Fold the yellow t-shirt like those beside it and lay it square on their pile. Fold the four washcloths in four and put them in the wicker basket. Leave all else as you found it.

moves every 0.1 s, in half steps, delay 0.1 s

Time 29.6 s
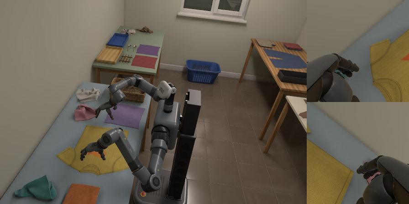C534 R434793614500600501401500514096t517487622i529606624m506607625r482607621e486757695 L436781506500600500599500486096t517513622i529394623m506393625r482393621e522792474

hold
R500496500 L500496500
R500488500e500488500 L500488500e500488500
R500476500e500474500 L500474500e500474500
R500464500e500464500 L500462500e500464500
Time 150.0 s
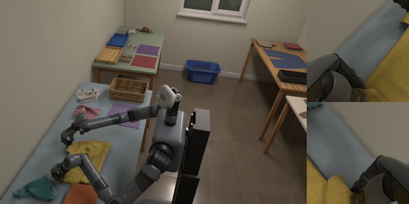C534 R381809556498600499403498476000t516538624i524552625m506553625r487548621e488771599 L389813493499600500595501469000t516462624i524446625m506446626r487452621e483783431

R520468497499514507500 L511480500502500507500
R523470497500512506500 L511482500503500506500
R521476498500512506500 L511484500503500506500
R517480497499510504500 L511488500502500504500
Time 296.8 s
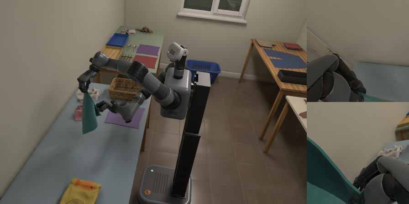C534 R423758587414543473470500595005t517535624i524557625m506555625r487557621e504760656 L409711577494600493569509572000t512463623i523453624m506447626r487452621e492649533

R503500494i500496500m500495500r501494500
R503500494t500505500i500495500m500494500r501494499
Rt500508499i499494499
Rt500504499i499493499r500497500
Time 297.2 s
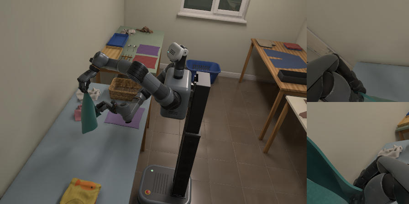C534 R423759586414543473470500595000t517535625i524554626m506551626r487549621e504760655 L409711577494600493569509572000t512463623i523453624m506447626r487452621e492649533

Rt501516495i499491497m500494497
Rt503527490i499485494m500491495
Rt505537483i498481491m500489493
hold
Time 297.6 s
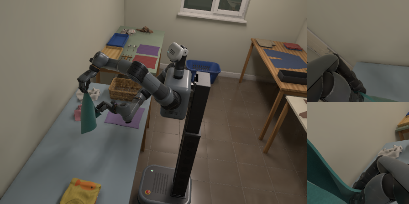C534 R423759586414543473470500595000t517535625i524550625m506549626r487547621e504760655 L409711577494600493569509572000t512463623i523453624m506447626r487452621e492649533

hold
hold
hold
hold
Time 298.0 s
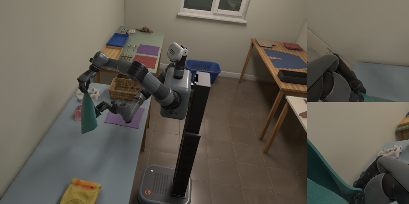C534 R423759586414543473470500595000t517537625i524552625m506550626r487547621e504760655 L409711577494600493569509572000t512463623i523453624m506447626r487452621e492649533

hold
hold
hold
hold
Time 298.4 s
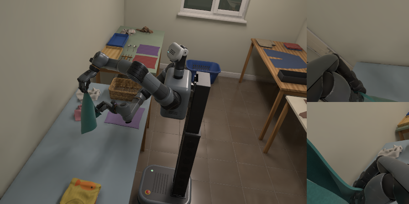C534 R423759586414543473470500595000t517537625i524552625m506550626r487547621e504760655 L409711577494600493569509572000t512463623i523453624m506447626r487452621e492649533

hold
L501500499
R503498503503496497500 L501500496504502501500
R504496507507492496500e495496520 L503500491507506501500
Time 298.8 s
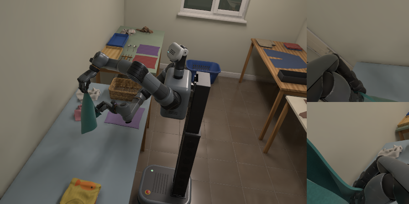C534 R423758587414544472469500595000t517537625i524552625m506550625r487547621e504760655 L409711577494600494569508572000t512463623i523453624m506447626r487452621e492649532

R506494511508490494500e494494527 L505500486507510501500
R506494514510490493500 L507502484507510501500
R507494515512488490500 L507504484507512501500
R506494517512486487500 L507504484509514503500
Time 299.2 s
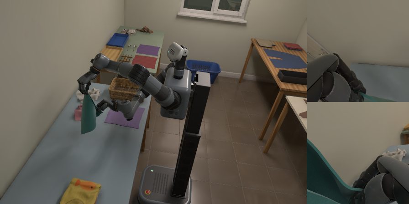C534 R425758589419550469461494592000t517537625i524552625m506550625r487547621e503759661 L411712574493600500574506567000t512463623i523453624m506448626r487452621e495650525

R508492518512484487500 L508504483511514503500
R508490518515484487500 L508506480511516503500
R508490518518482487500 L509510479511516503500
R508490518517482485500 L509512479513518501500
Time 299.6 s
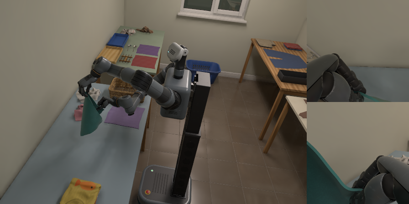C534 R427756593429562466449488585000t517537625i524552625m506550625r487547621e503758668 L412714570491599509582502558000t512463623i523453624m506448626r487452621e499654514

R508488521517482485500 L509514479513518501500e520540439
R508488521517480485500 L511516477514518502500
R506488520518480484500e491482533 L511520477514518502500
R508488518519480482500e489478529 L511520477514520502500
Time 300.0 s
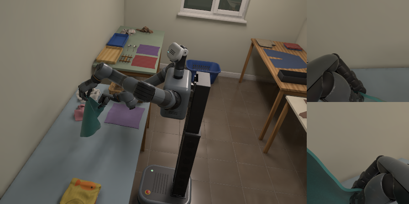C534 R429754597441573465436484575000t517537624i524552625m506550625r487547621e502755675 L414717566491598520589498546000t512463623i523453624m506448626r487452621e504662502

R508488518519478482500e491480527 L512524478514520502500
R506488520519478482500e492480526 L514526480516520504500
R506488517519480482500 L514530480514520502500e530548457
R505490515519480482500 L514532480514522502500
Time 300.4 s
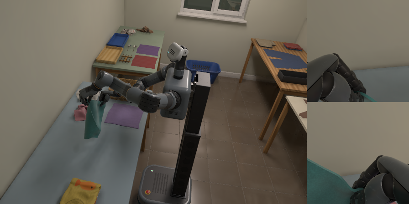C534 R431752601457585469423483561000t516537624i524552625m506550625r487547621e500751680 L417723562493595531595496532000t512463623i523453624m506448626r487452621e511671492

R503492514518478484500 L512536481514520502500
R505492513518478484500 L512536484514520502500
R505492513518480484500 L514536488514520502500
R503494511518480484500 L514538488514518502500
